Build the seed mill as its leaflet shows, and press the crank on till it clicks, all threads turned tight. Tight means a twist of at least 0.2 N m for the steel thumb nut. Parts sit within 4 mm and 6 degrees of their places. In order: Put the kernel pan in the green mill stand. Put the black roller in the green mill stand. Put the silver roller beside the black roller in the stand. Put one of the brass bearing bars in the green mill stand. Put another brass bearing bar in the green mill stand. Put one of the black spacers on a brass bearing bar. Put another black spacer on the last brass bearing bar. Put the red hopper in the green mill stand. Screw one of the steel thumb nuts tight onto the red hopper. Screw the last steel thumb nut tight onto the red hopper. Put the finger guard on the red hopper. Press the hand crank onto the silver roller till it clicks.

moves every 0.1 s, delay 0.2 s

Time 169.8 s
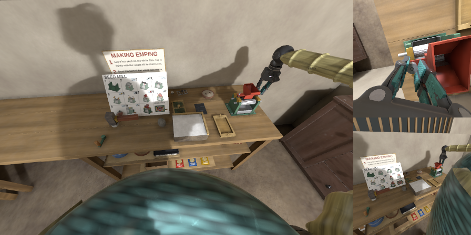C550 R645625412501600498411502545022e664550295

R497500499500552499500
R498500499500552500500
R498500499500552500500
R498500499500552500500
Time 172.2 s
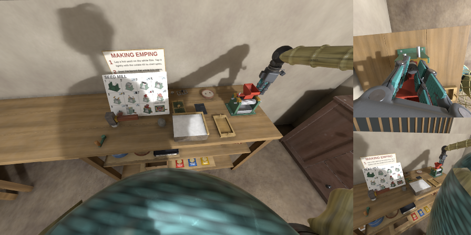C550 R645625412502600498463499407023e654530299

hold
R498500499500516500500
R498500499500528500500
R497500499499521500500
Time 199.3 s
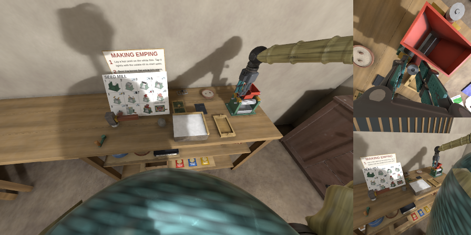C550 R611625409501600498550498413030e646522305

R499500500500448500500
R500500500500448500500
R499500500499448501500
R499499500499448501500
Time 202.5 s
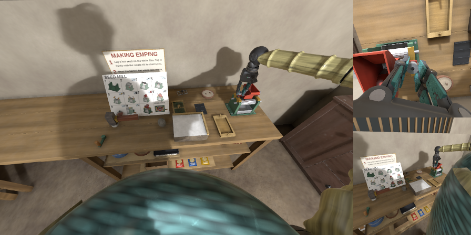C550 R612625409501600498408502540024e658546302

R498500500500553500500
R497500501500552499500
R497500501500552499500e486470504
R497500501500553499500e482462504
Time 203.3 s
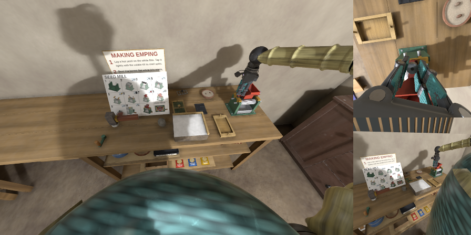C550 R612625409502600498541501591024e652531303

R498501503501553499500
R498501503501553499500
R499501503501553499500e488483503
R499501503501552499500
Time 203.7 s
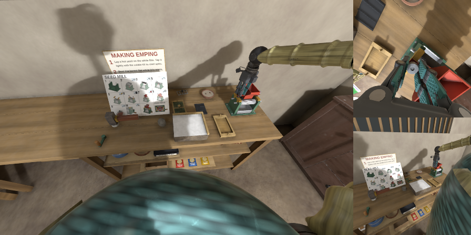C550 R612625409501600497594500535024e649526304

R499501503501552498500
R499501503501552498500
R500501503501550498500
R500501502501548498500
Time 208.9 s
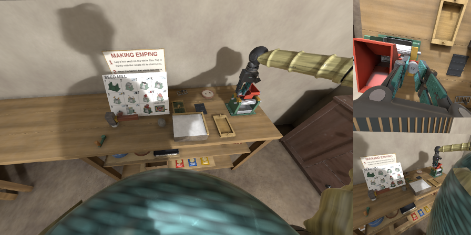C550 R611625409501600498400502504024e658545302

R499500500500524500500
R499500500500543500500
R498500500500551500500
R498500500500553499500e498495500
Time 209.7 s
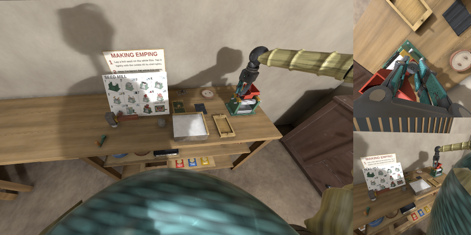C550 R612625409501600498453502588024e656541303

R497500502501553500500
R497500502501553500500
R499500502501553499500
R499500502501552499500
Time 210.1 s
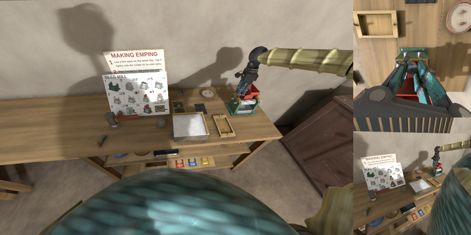C550 R611625409501600498529502596022e654536303

R499500502501552499500
R499500502501553499500
R499500502501553499500
R499501502501553499500
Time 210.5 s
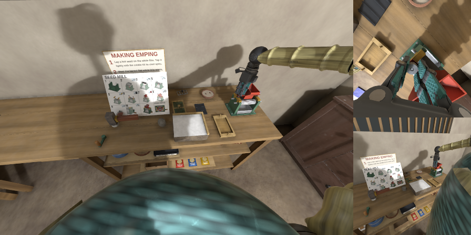C550 R611625409501600497588500547022e652532304

R499501501501553498500
R499501501501553498500
R499501501500552498500
R499501501500552499500
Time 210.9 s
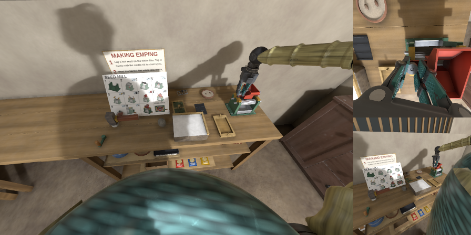C550 R611625409501600498595499469022e649527304

R499501501500553498500
R499501501500554498500
R499501501500555498500
R499501501500555499500
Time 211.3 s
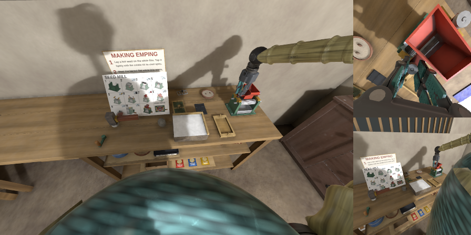C550 R611625409501600498545498411022e645521305

R499501501500555499500
R499502501500554498500
R499502501500550498500e472476508
R499502501500531499500
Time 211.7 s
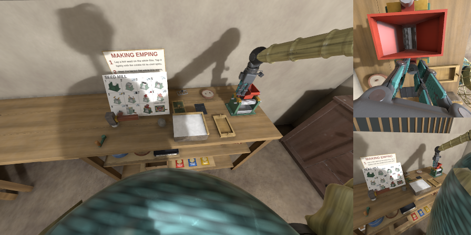C550 R611625409500600498464499407022e639514306

R499502501500511499500
hold
hold
R499501501500500500510
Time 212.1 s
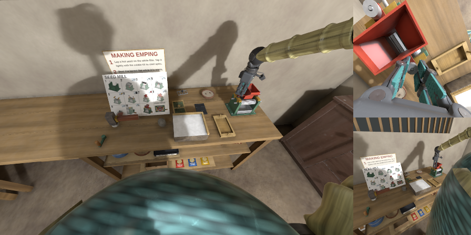C550 R611625409501600498432499426022e632507308

R499501501500496500509
R500500501500476500500
R500499500500456501500
R500499500500447501500
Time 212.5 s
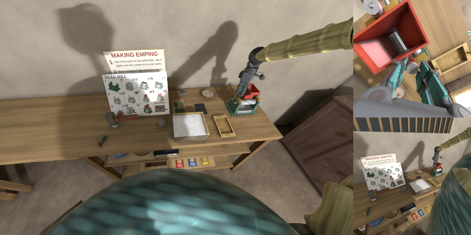C550 R611625409501600498437499422031e632507308

R500500500500445501500
R499500500500445501500
R499499500500445501500
R500499500500446500500
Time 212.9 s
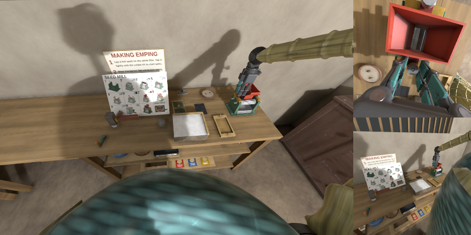C550 R611625409501600498512498401031e640515306

R500499500500448500500
R499500500500448501500
R499500500499448501500
R500500500499448501500
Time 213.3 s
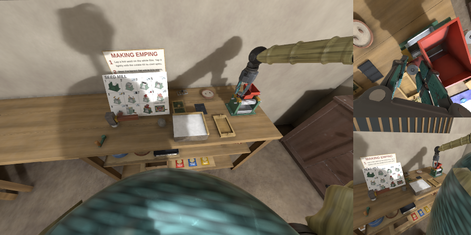C550 R611625409502600498580498440031e646522305

R500500500500448501500
R499500499500448501500
R499499499500448501500
R499499500500448501500
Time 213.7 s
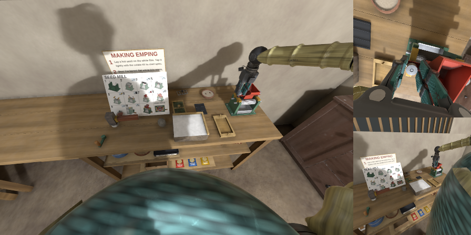C550 R611625409501600498599499515031e650528304

R499500500500448500500
R500500500500448500500
R500500500499448501500
R499500500499448501500
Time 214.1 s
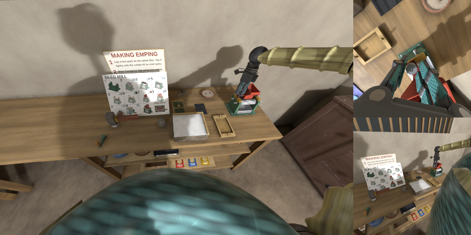C550 R611625409501600499559500581031e653533303

R499499501500448501500
R499500500500447500500e506513498
R500499499500447500500
R499500500500448501500
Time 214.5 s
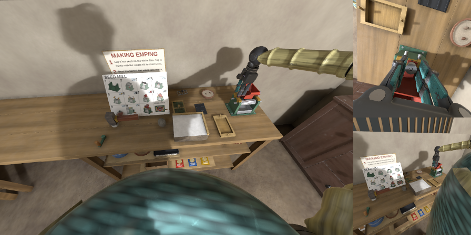C550 R611625409501600498483502599031e655538303

R499500500500448501500
R499500500499448500500
R500499500500448500500
R500500500500452501500e505514499
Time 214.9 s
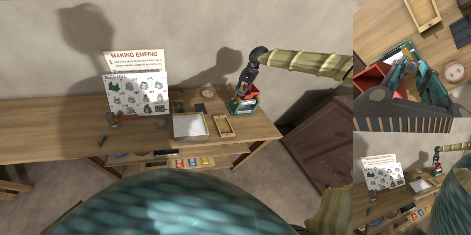C550 R611625409501600498418502557031e657542302

R500500500500470500500
R500500500500489500500
hold
hold
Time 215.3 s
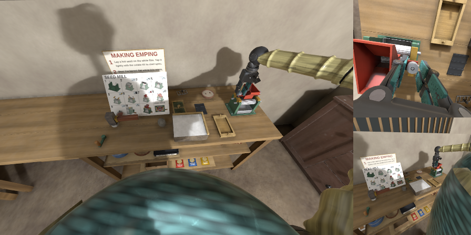C550 R611625409501600498400501504031e658547302

R499499499500501500469
R499500500
hold
hold
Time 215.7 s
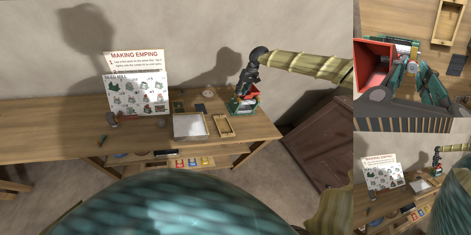C550 R611625409501600498400501504027e658546302

R499500501500503500500
R499500501500521499500
R499500501501540499500
R499500501501549499500e499497500
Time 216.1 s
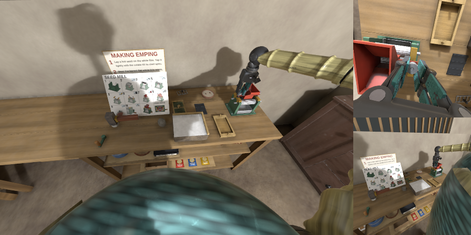C550 R611625409501600498401501510022e658546302

R499500501500552499500
R499500502500553499500
R499500502501553499500
R499500502501553499500e495486501
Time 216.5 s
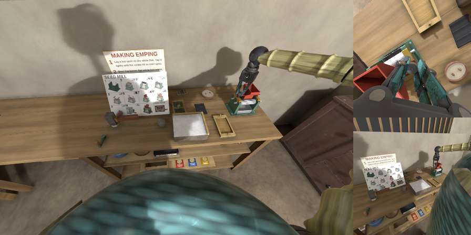C550 R611625409501600498433502574022e658544302

R498500501500553499500e486467503
R499500501500553499500e483465504
R499500502500553499500
R499500502501553499500
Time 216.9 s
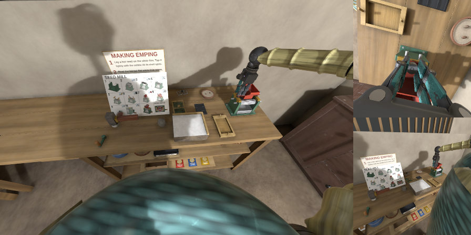C550 R611625409501600498505502600022e654537303

R499500502501553499500
R499501502501553499500
R499501502500553498500
R499501502500553498500
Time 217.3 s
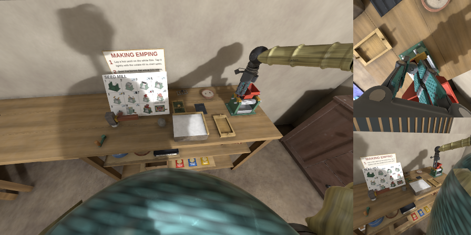C550 R611625409500600498575501566022e651529304

R499501501501553499500
R499501501501553499500
R499501501501553498500
R499501501500553498500e484481505
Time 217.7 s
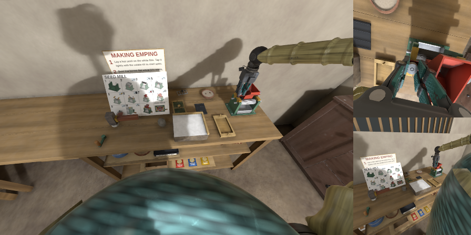C550 R611625409500600498600499493022e647523304

R499501501500554498500
R499501501500555498500
R499501501500552499500e488489504
R499501501500548499500
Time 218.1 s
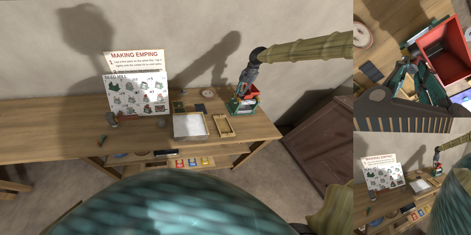C550 R611625409501600498564498423022e642516306

R499502501500549499500
R499502501500552498500
R499502501500555498500
R499502501500556499500
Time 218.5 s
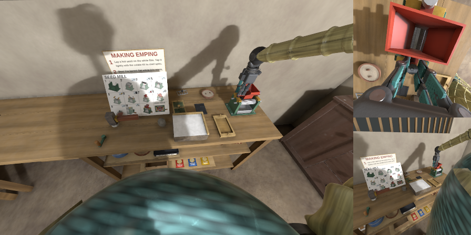C550 R611625409500600498494498400022e636511307

R499502501500541499500
R499502501500518499500
R500502501500505499500
hold
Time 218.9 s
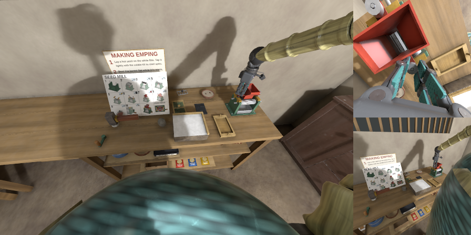C550 R611625409501600498434499425022e627504309

R499502501500500500510
R499502501500500500509
R500500500
R500498500500486500500
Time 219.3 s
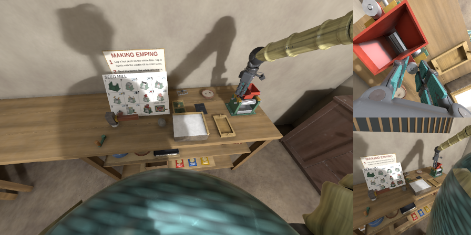C550 R611625409501600498433499426031e627503309

R499498500500463500500
R500500500500449501500
R501500500500446501500
R500500500500445501500
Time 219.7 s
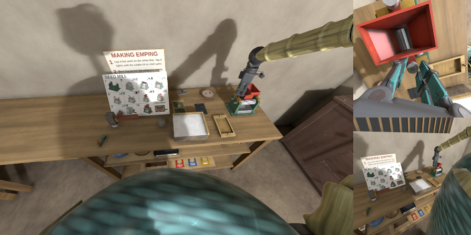C550 R611625409501600498463499407031e630506309

R498499500500445501500
R499500499500445501500
R500500500500445501500
R500500500500447500500
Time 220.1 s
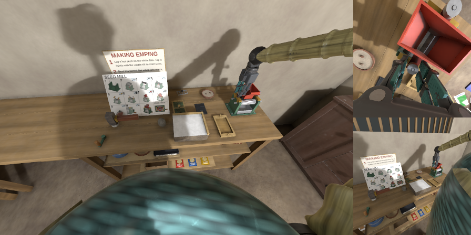C550 R611625409501600498544498410031e640514306

R499499500500448500500
R499500500499447501500
R500500500499447501500
R500500500500448501500e508511498
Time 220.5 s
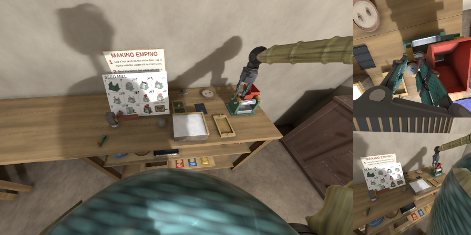C550 R611625409502600498595498470031e646522305

R499499500500448501500
R498499500500448501500
R499500499499448500500
R500500500500448500500
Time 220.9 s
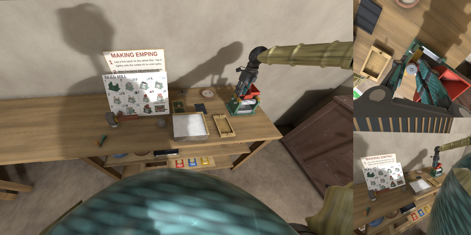C550 R611625409501600498588500547031e650527304

R499500500500448501500
R500500500499448501500
R500499500499448501500
R499500500500448501500
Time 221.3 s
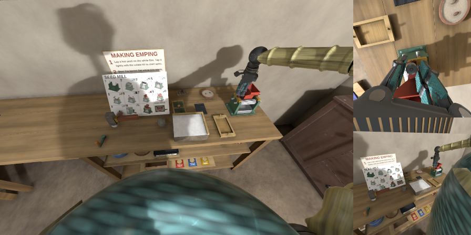C550 R611625409501600498528501596031e653533303

R499499500500448501500
R499499500500448500500e506514499
R499500500500448500500
R500500500500448501500
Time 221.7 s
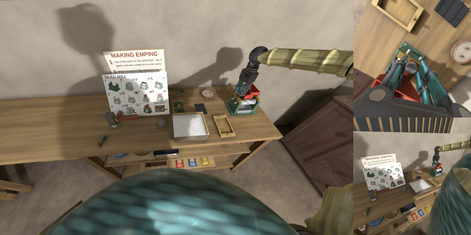C550 R611625409501600498452502587031e655537303

R500500500500448501500
R499499500500448500500e504511499
R500500500500463500500e504513500
R500501500500485500500
